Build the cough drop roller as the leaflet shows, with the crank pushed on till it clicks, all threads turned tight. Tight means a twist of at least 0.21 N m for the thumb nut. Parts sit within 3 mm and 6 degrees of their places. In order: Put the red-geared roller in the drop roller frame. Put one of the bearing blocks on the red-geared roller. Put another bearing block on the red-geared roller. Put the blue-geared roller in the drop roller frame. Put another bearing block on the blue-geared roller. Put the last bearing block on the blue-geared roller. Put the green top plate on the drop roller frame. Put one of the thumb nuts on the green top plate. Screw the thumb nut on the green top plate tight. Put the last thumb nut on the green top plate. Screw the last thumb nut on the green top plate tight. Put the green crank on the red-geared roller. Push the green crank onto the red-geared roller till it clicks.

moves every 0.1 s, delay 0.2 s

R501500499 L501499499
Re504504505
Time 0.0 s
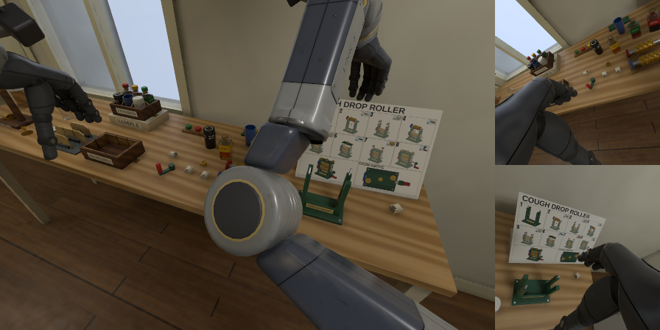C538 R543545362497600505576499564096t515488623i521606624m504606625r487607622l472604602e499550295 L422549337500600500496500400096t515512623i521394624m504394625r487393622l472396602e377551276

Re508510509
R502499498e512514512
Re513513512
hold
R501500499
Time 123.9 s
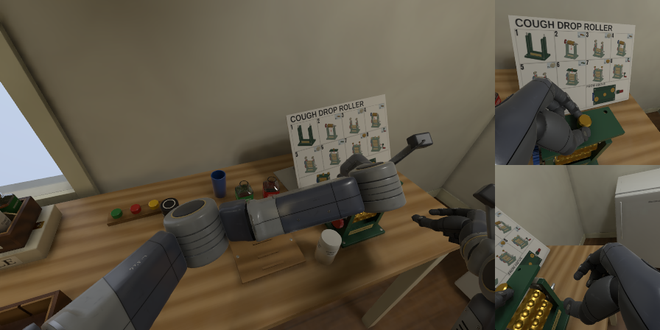C538 R593597330478563575595497530018t515524624i515570625m507544574r490540566l479539559e558635254 L574594357568570524531503405006t517468624i516439625m507455562r490457556l478458551e473582311

hold
hold
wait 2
L498500499
L498502499
L498505499t503465483
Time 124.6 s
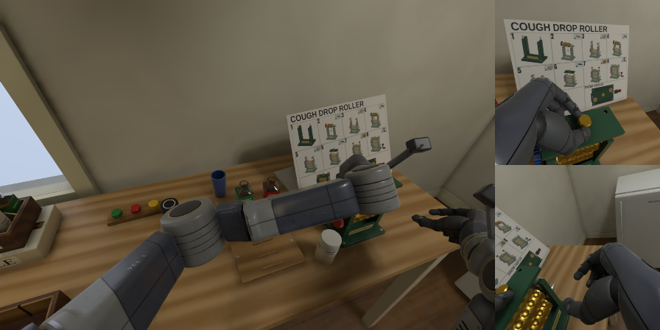C538 R593597330478563575595497530018t515524624i515570625m507544574r490540566l479539559e558635254 L574595357568569524530504405006t517468624i516439625m507455562r490457556l478458551e472583311

L499506498
L499507498
L499509499
L498510499
L498505499
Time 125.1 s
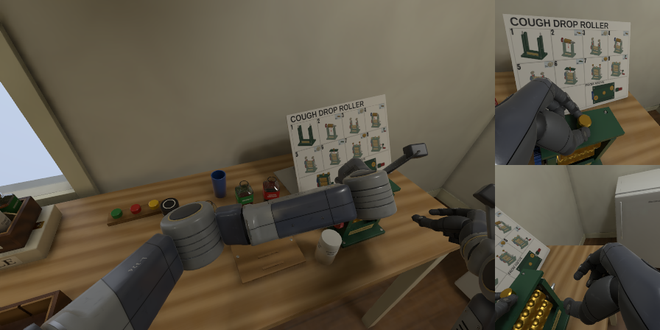C538 R593597330478563575595497530018t515524624i515570625m507544574r490540566l479539559e558635254 L574598356568569524530504405006t517468624i516439625m507455562r490457556l478458551e472585310

hold
hold
Rt500495500i500505500 L499500499t502473489i506529487
Lt500490497i501510497
Lt500501500i500499500
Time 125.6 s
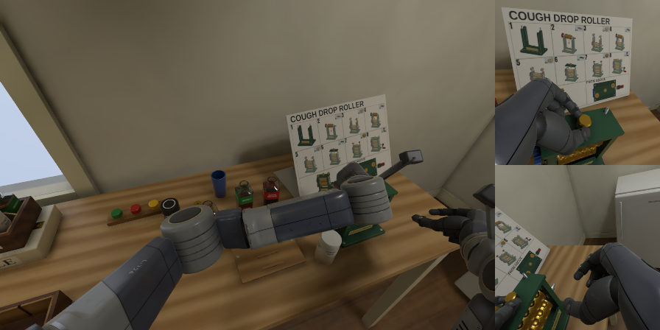C538 R593597330478563575595497530020t515523624i515571625m507544574r490540566l479539559e558635254 L574601357568569524530504405006t517468624i515439625m507455562r490457556l478458551e472586310

Lt500502500i500498500
Lt500503500i500497500
Lt500504500i500497500
Lt499507500i500493500m500501505r500502504l500501504
Li500495500m500502507r500501504l500501503
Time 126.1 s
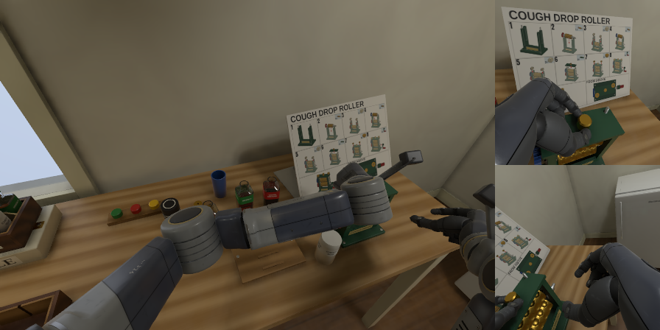C538 R593597330478563575595497530026t515519624i515575625m507544574r490540566l479539559e558635254 L574601357568569524530504405012t517472624i515435626m507455562r490457556l478458551e472586310

Lt499503501m499502508r500502507l501502506
Lm499500506l500501503
L498496498t499500500r500500504l500500503
L493485497m500500502r500500502l500500502
L486473496m500500502r500500502e490491507
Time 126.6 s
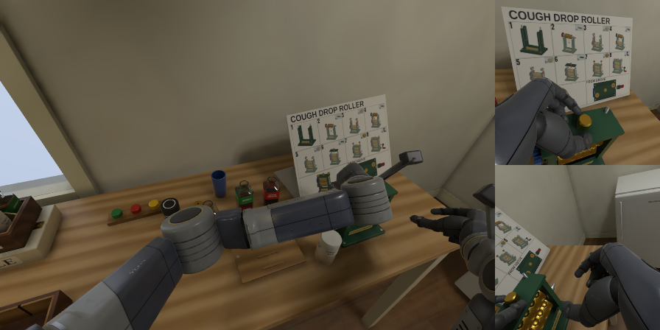C538 R593597330478563575595497530026t515519624i515575625m507544574r490540566l479539559e558635254 L574600356568569524530504405019t515477625i515430626m506457572r490459564l478460557e472586310

L475465498500502497500e478492511
L465464500499503493500m500499501r500500501l501500501e467499511
L458465503498503490500r500500501e459504509
L456468505498504489500e456507506
L455470505499505489500e456510502
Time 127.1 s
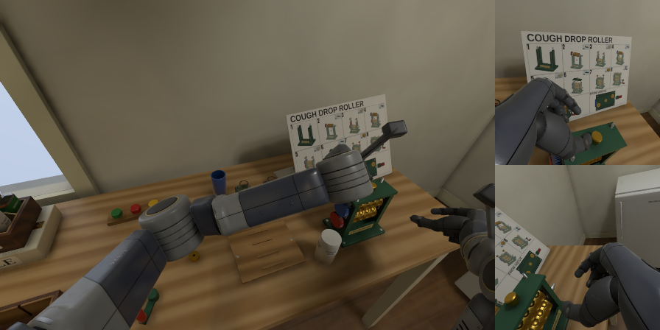C538 R593596330478563575595497530026t515519624i515575625m507544574r490540566l479539559e558635254 L559583356575563521527500404019t515477624i515430626m506457574r490460566l479461559e458584315

R498499500500499499500 L454471504499505490500e457512498
R487496506501496498500 L453472503500505491500e458509496
R474492514501491497500 L452474501500506491500e458510493
R463489521500487496500 L450476500500507492500e460512489
R457488525500484495500e510494518 L450477500501507493500e462510487
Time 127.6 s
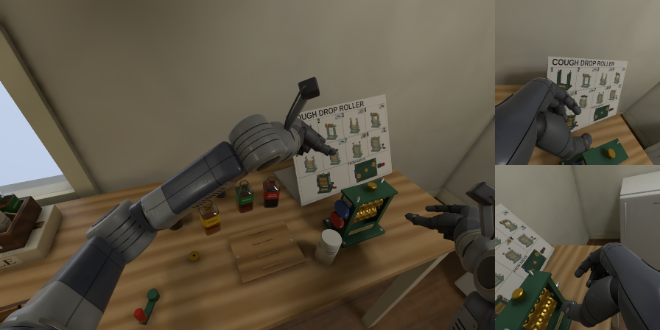C538 R588595334474563574593494537026t515519624i515575625m507544574r490540566l479539559e559635256 L535567359587548513517495402019t515477624i515430626m506456574r490460566l479461559e434590314

R455488526500483495500e510493520 L451479499501506494500e464508486
R455488526500483495500 L451479497501506494500e467507485
R455487526500483495500 L451480492501504496500e470505485
R454487526500483496500 L451483486501500498500e472503485
R454487526500483496500 L453486478500496501500e472499485
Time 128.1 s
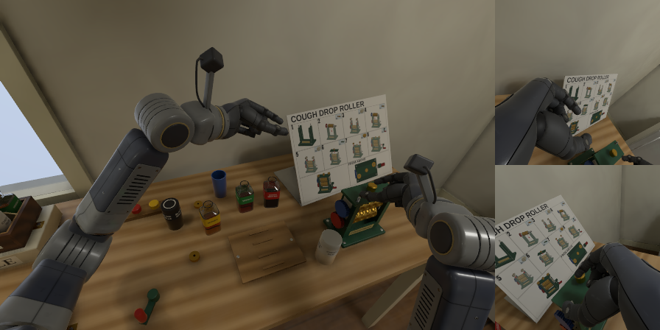C538 R560588350458567561573486566026t515519624i515575625m507544574r490540566l479539559e563631267 L505554356593537504506495400019t515477624i515430626m506456574r490460566l479461559e415594306

R455487526501483495500 L455489473500494504500e473495486
R456487526501483495500 L456491469500492505500e473492485
R455488527500483495500 L457492468499490506500
R455487527500484496500 L458492467499489506500
R455486526501484496500 L458492467499490506500
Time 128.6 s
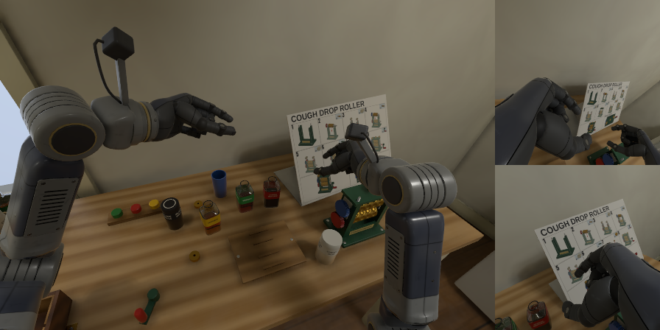C538 R537582363447571547549481585026t515519624i515575625m507544574r490540566l479539559e564622284 L482549343589543516519496402019t515477624i515430626m506456574r490460566l479461559e399591297

R456483525501485497500 L458492467499490507500
R457479523501486498500 L458492467499489507500e472480478
R457477520501488499500 L459492468499490506500e465475464
R457481517500490498500 L462493470499491505500e463474452
R457501511498492494500 L470494476499493504500e475480460
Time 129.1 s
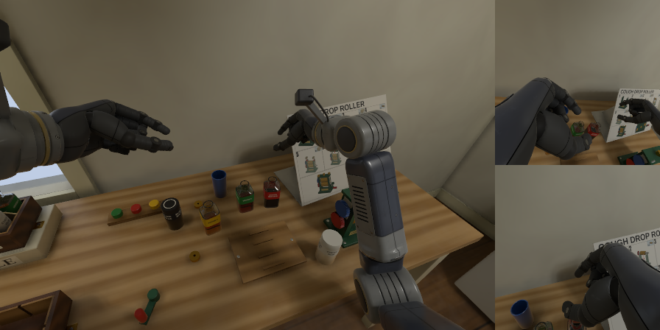C538 R512573376441574531523478595026t515519624i515575625m507544574r490540566l479539559e559607299 L458545326578553532539499408019t515477624i515430626m506456574r490460566l479461559e383582284

R459522505497494490500 L480495483499495503500e485488472
R463535502497495487500 L491498492499497502500e492494485
R466541500496495486500
R467542499496495486500
R466541498496496486500
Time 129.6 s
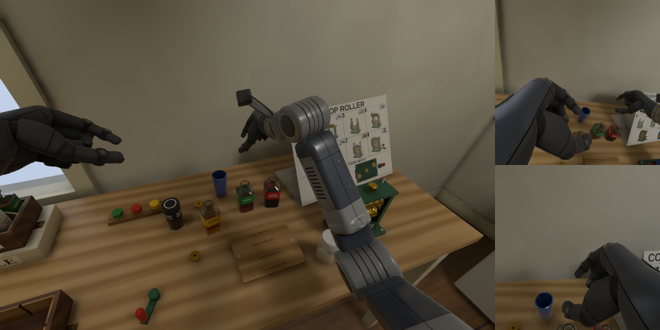C538 R488588380456588517505483598026t515519624i515575625m507544574r490540566l479539559e550602304 L448544319572557538547500412019t515477624i515430626m506456574r490460566l479461559e375575270

R465541498496496486500 L501499498
R465541498496496486500e480492503
R466541498496495486500
R467540498496495486500
R467540498496496486500
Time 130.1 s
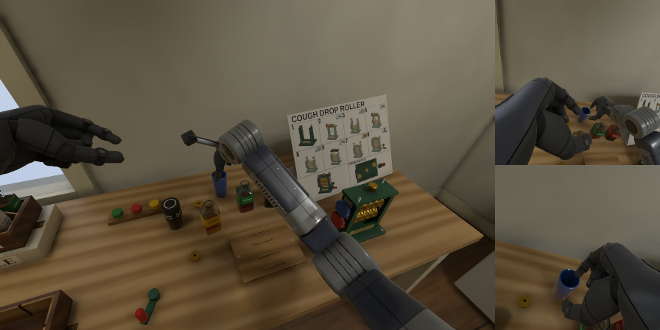C538 R471609379478597508494491599026t515519624i515575625m507544574r490540566l479539559e539599305 L448544319572557538547500412019t515477624i515430626m506456574r490460566l479461559e375575270

R469537498497496487500
R476529498498497490500
R484520499498498493500
R492510499
hold
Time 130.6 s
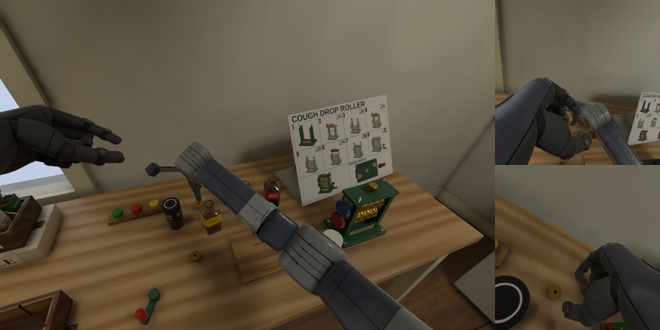C538 R457628378500600500486500599026t515519624i515575625m507544574r490540566l479539559e523592304 L448544319572557538547500412019t515477624i515430626m506456574r490460566l479461559e376575270

hold
hold
hold
hold
hold
L503500498
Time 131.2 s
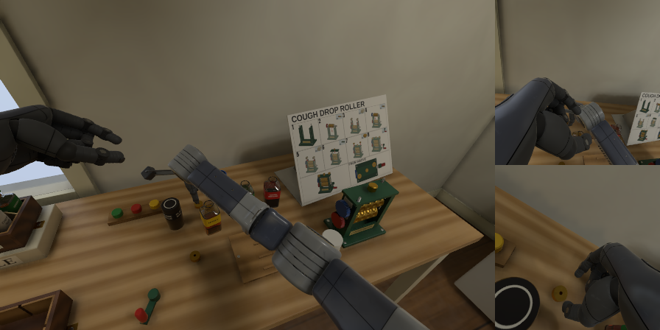C538 R456629378500600500486500599026t515519624i515575625m507544574r490540566l479539559e522592304 L448544319573557538547500412019t515477624i515430626m506456574r490460566l479461559e375575270

R502498498
hold
R501499499 L501499499
hold
R501505499
R501515498
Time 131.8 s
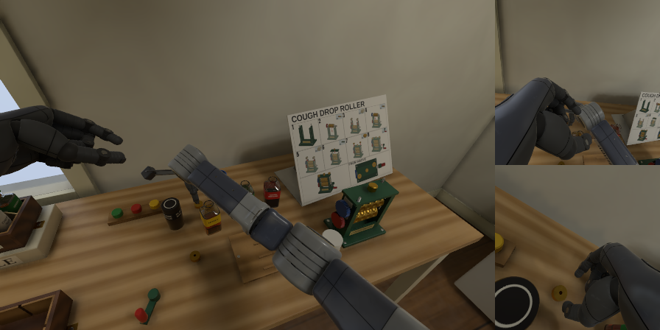C538 R457628378500600500486500599026t515519624i515575625m507544574r490540566l479539559e522592304 L449544319572557538547500412019t515477624i515430626m506456574r490460566l479461559e375575271

R501521498
R501521499
R501516499
R501511499
R501506498
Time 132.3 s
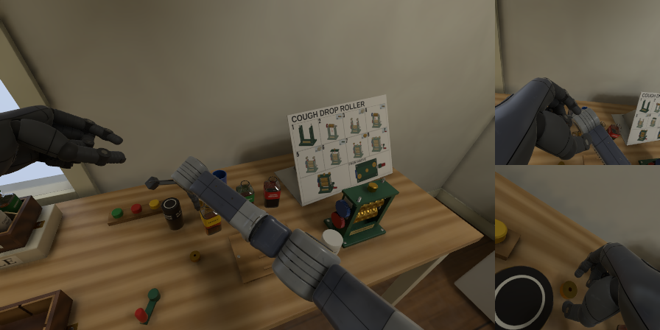C538 R457639378500600500486500599026t515519624i515575625m507544574r490540566l479539559e522595302 L449544319573557538547500412019t515477624i515430626m506456574r490460566l479461559e375575271

R501502498
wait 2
Rt500505500i500496500
R501499499
Ri500496500
Rt500503500i500496500
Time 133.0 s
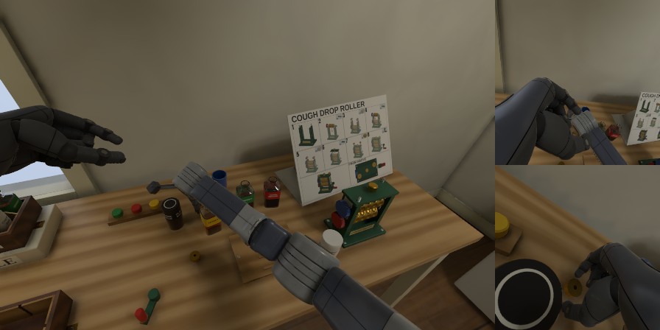C538 R457640378500600500486500599022t515521624i515573625m507544574r490540566l479539559e522596302 L449544319572557538547500412019t515477624i515430626m506456574r490460566l479461559e375575271

Rt500503500i500496500
Rt500503500i500496500
Rt500503500i500496500
Rt500503500i500496500
Rt499500500i500499500
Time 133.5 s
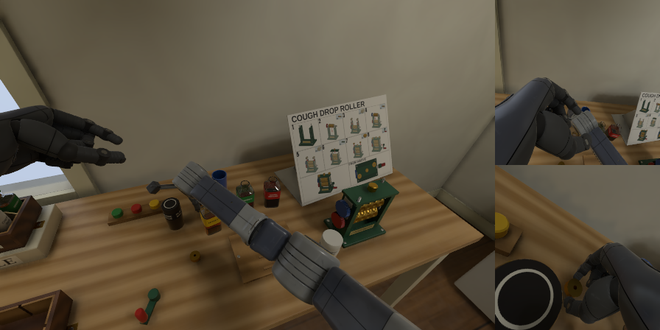C538 R456640378500600500486500599014t515526624i516567625m507544574r490540566l479539559e522596302 L449544319573557538547500412019t515477624i515430626m506456574r490460566l479461559e375575271

Rt501507498i501493498m500500499r500500499l500500499
Rt502515496i502486495m500500497r500500497l500500497
Rt502519495i502482494
R501497499t502518495m500500497r500500497l501500497
R501493499t502519495i502483495m500500497r500500497
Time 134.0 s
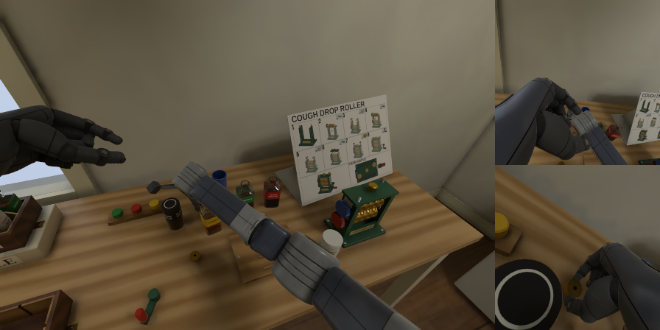C538 R457640378500600500486500599011t515528624i516564625m507544571r490540563l479540557e522596302 L449544319573557538547500412019t515477624i515430626m506456574r490460566l479461559e375575271

R501487499m500500497l501501498
R501481499m500500497r500500497l500500498
R501480499i503482494m500500497l500500498
R501482499m500500497r500501497l500500498
R501487498
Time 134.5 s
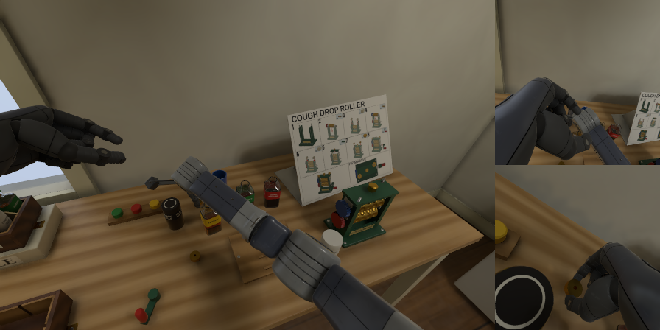C538 R456633378500600500486500599011t515529624i515565625m507544567r490540559l479540554e522594303 L449544319573557538547500412019t515477624i515430626m506456574r490460566l479461559e375575271

Rm500500497l500501498
R501498499
Rm500501498r500501499l500501499
hold
R501498499 L501498498
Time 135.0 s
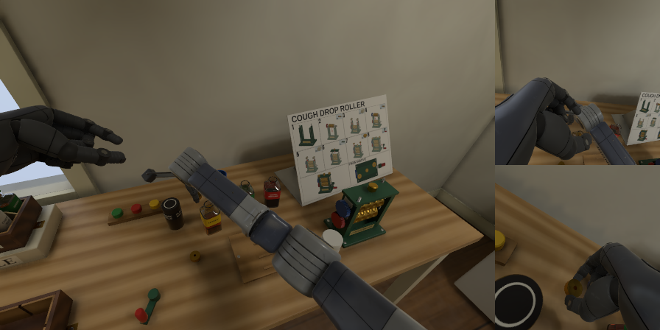C538 R456630378500600500486500599011t515529624i515565625m507544563r490541557l478541551e522593303 L449544319573557538547500412019t515477624i515430626m506456574r490460566l479461559e375575271

R501494499r499501499e501491502 L501493498e500496500
R501487499e501484502 L501487499e500490499
R501481499e499480500 L502482499e500485499
R502477498e499478500 L502478498e500480500
R501473498e499476501 L501473498e500476502
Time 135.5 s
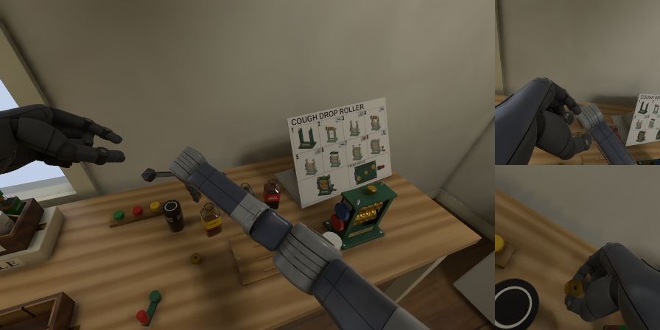C538 R456630378500600500486500599011t515529624i515565625m507545562r490542556l478541551e522593304 L449544319573557538547500412019t515477624i515430626m506456574r490460566l479461559e375576270

R501474499e498477501 L501474498e500477502
R501477499e498478500 L501478499e500480501
R501479499e499478500 L501479499e500482500
R501479499e499478500 L502479499e500482500
R502479499e499479500 L502479498e500482500
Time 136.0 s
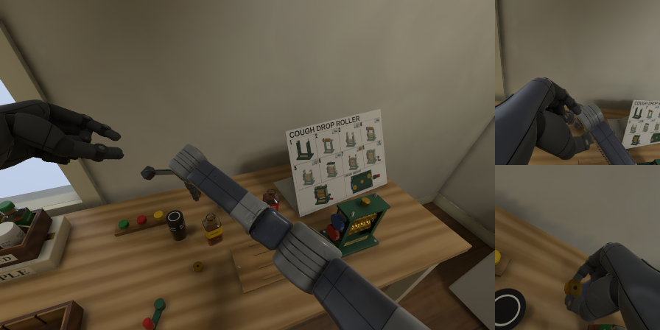C538 R456628378500600500486500599011t515529624i515565625m507545562r490542556l478541551e522591304 L449542319572557538547500412019t515477624i515430626m506456574r490460566l479461559e375573271

R502479498e499479500 L502479498e500482500
R501479498e499478500 L501479498e500482500
R501478499e498477500 L501478499e500481500
R501477499e498477500 L501478499e500481500
R501478498e499478500 L501479498e500481500
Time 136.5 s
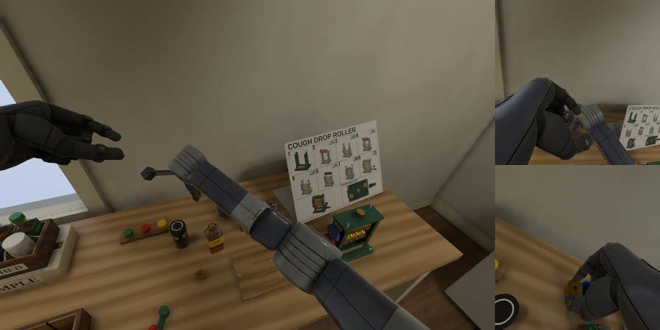C538 R456628378500600500486500599011t515529624i515565625m507545562r490542556l478541551e522593304 L449542319573557538547500412019t515477624i515430626m506456574r490460566l479461559e375575271

R501479498e499479500 L502480498e500482500
R502479499e499479500 L502479498e500482500
R501481499e499479500 L501481499e500484499
R501486499e499481499 L501486499e501489498
R501492499e499488499 L501492498
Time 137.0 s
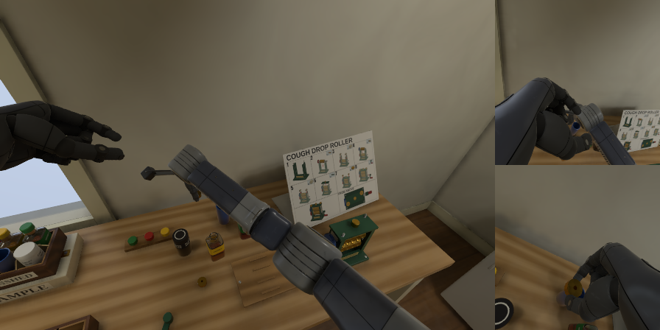C538 R456629378500600500486500599011t515529624i515565625m507545562r490542556l478541551e523592304 L449543319573557538547500412019t515477624i515430626m506456574r490460566l479461559e375574271

hold
hold
L502499499
hold
hold
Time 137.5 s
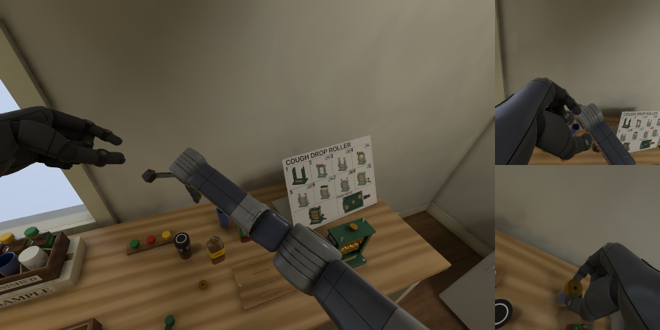C538 R456630378500600500486500599011t515529624i515565625m507545562r490542556l478541551e523592304 L449544319573557538547500412019t515477624i515430626m506456574r490460566l479461559e376575270

R515498494500495500500
R530499490500491500500
R542501489500488500500
R548500487500485500500
R551500486500484500500
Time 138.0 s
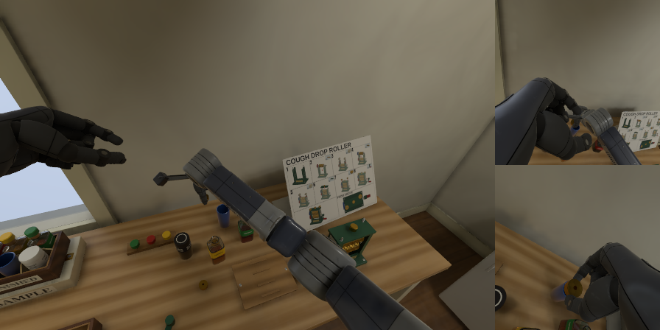C538 R470630374500600501471499596011t515529624i515565625m507545562r490542556l478541551e535601303 L449544319573557538547500412019t515477624i515430626m506456574r490460566l479461559e376575270

R550500485499484500500
R550500485499484500500e540517486
R550500486500484500500
R551500486500484500500
R551500486499483500500
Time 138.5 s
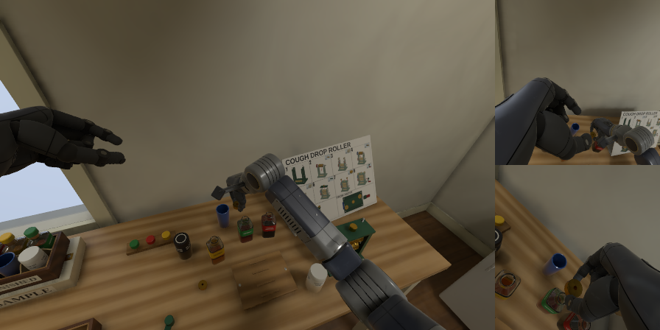C538 R497631367500600501444499583011t515529624i515565625m507545562r490542556l478541551e558613295 L449544319573557538547500412019t515477624i515430626m506456574r490460566l479461559e375575270

R550500486499483500500
R550500486499484500500
R550500486499484500500
R550500486500484500500
R551501486500484500500
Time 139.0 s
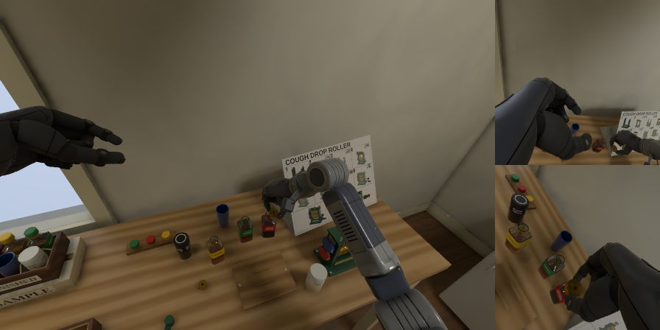C538 R524631360499600501421499561011t515529624i515565625m507545562r490542556l478541551e572618285 L449544319573557538547500412019t515477624i515430626m506456574r490460566l479461559e375575270

R551500486499484500500
R550500486499484500500e522493494
R549500486500484500500
R549500486500484499500
R547501487500485499500
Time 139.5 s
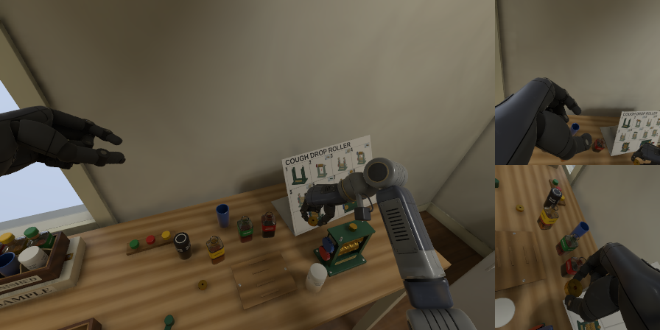C538 R552632352499600501406499535011t515529624i515565625m507545562r490542556l478541551e583617279 L449544319572557538547500412019t515477624i515430626m506456574r490460566l479461559e375575270

R536506490500488500500
R523509493500492500500
R511507496
hold
hold
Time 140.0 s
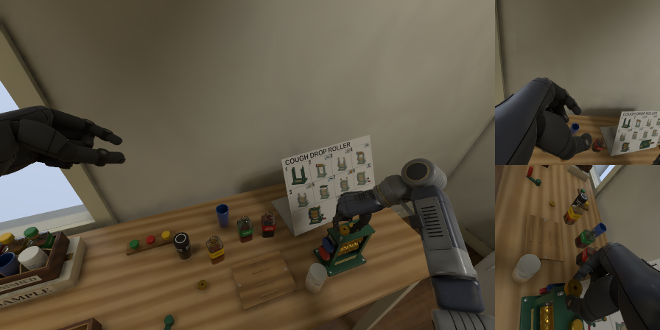C538 R566635349499600501402499519011t515529624i515565625m507545562r490542556l478541551e588614278 L449544319572557538547500412019t515477624i515430626m506456574r490460566l479461559e375575270

hold
hold
hold
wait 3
R499504499
R499508499
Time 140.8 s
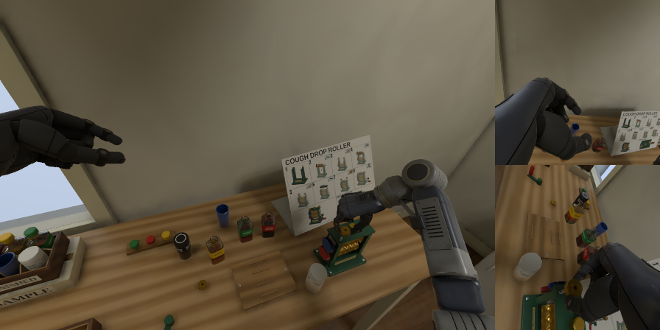C538 R566635349499600501402499520011t515529624i515565625m507545562r490542556l478541551e588614278 L449544319572557538547500412019t515477624i515430626m506456574r490460566l479461559e375575270

R499509498499499499500
R499508498
Rt501518494r500501500
hold
R500499499
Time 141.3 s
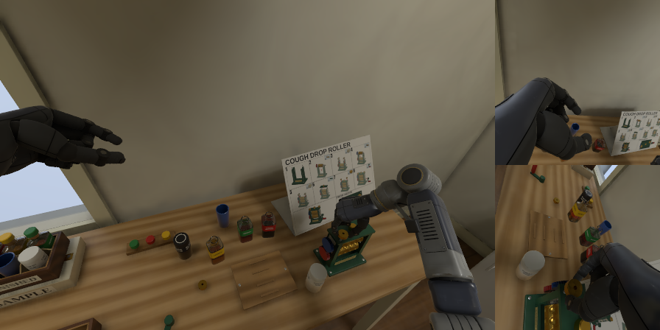C538 R565639348500600499402500519011t515529624i515565625m507545562r490542556l478541551e587616277 L449544319572557538547500412019t515477624i515430626m506456574r490460566l479461559e375575270

hold
hold
R500500499
hold
R501501499
R501502499
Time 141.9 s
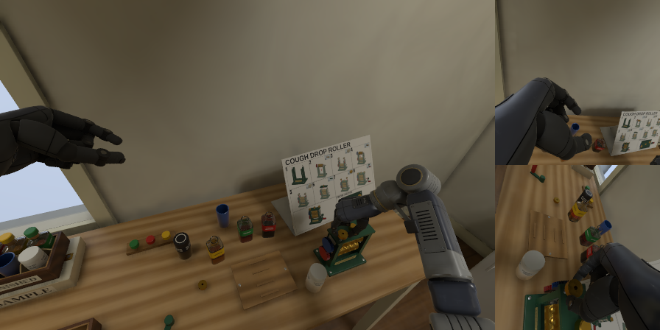C538 R565639348500600500402500519011t513529624i515565625m507545562r490543556l478541551e587616277 L449544319572557538547500412019t515477624i515430626m506456574r490460566l479461559e375575270

R500502499
R500502499
R500502499
R500502499
Rt504518495
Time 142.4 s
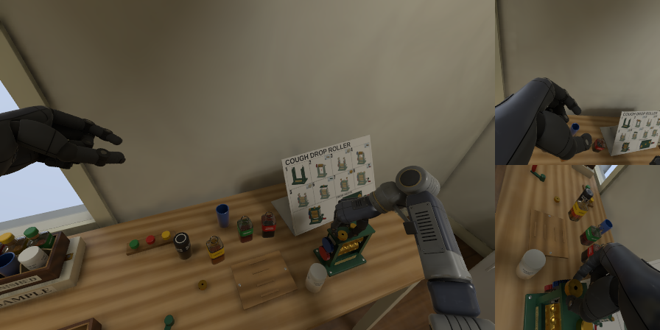C538 R565641349500600500402500519011t513529624i515565625m507545562r490543556l478541551e587616277 L449544319572557538547500412019t515477624i515430626m506456574r490460566l479461559e375575270

hold
hold
R500501499
R500503499
R500503498
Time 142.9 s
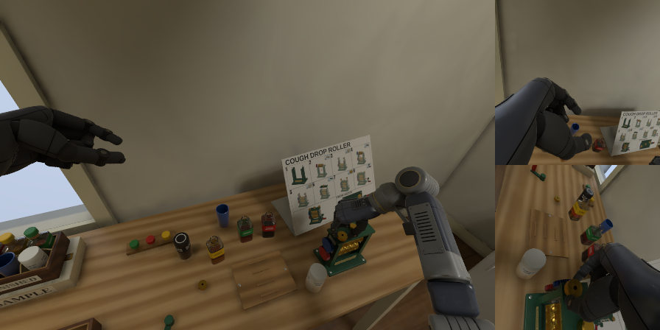C538 R565641349500600500402500519011t515529624i515565625m507545562r490543556l478541551e587616277 L449544319572557538547500412019t515477624i515430626m506456574r490460566l479461559e375575270

R500502498500502500500
R500501499501510500500
R500500499500520500500
R500500499500532500500
R500501499500542500500
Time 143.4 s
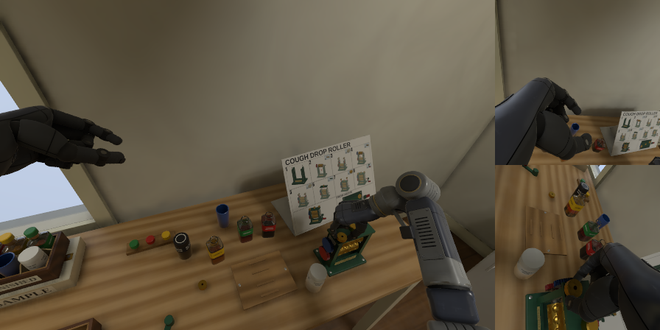C538 R565642349500600499408500540011t514528624i515564625m507545562r490543556l478541551e585619273 L449544319572557538547500412019t515477624i515430626m506456574r490460566l479461559e375575271

R500500499500547500500e480522472
R500500499500548500500
R500501499500547500500
R500500499500544500500
R500500499500527499500
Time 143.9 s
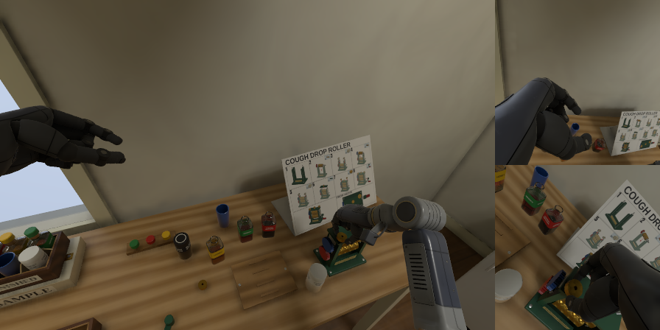C538 R565642349499600500464500593011t514529624i515564625m507545562r490543556l478541551e574631260 L449544319572557538547500412019t515477624i515430626m506456574r490460566l479461559e375575271

R500500499500509499500
hold
hold
Rt504514496i502487496
Rt501505499i501496499
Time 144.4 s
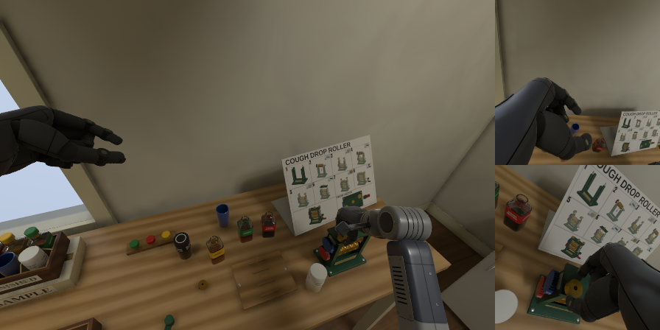C538 R565642349500600500488500599011t514529624i515564625m507545562r490543556l478541551e570632258 L449544319572557538547500412019t515477624i515430626m506456574r490460566l479461559e375575271

Rt500499500i500501500
Rt500498500i500502500
Rt500497500i500503500
Rt500496500i500504500
Rt501496500i500504500m500499505r500499502l500500503
Rm500498507r500498506l500499503
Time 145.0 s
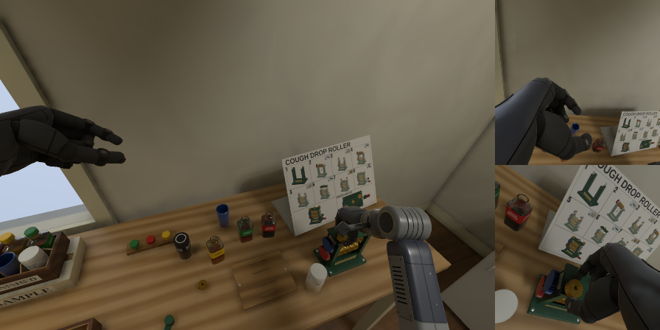C538 R565642349500600500488500599018t513524624i515569625m507545563r490543556l478541551e570632258 L449544319572557538547500412019t515477624i515430626m506456574r490460566l479461559e375575271

Rm500498508r500499504l501498506
Rm499500506
Rt501500500m499501504r500500502l500500503
Rm500500502l500500502
Rm500500502r500500502
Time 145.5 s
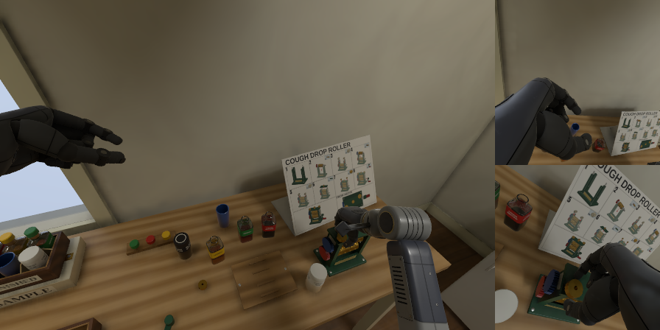C538 R565642349500600500488500599020t515522624i515571625m506543573r490541562l478540558e570632258 L449544319572557538547500412019t515477624i515430626m506456574r490460566l479461559e375575271

R499500500r500500502
R492499506r500500502l501500501
R486497512
R488497516r500499501
R495499519r500499501
R506500517t499505500
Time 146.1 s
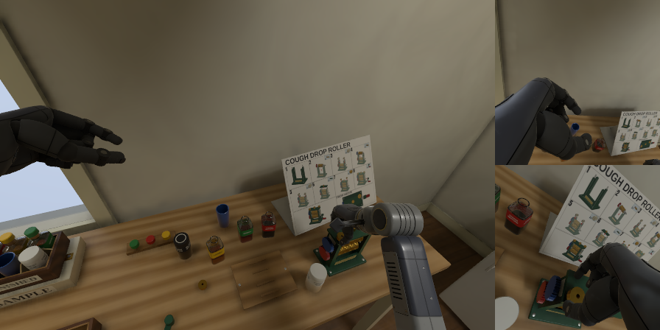C538 R561642352500600499488501599024t515518625i515571625m506543574r490541565l479539559e571631263 L449544319572557538547500412019t515477624i515430626m506456574r490460566l479461559e375575271

R515499512r500500501
R521499503t495505499
R523500494t493502499
R516501485t492498500
R507501479t494494501
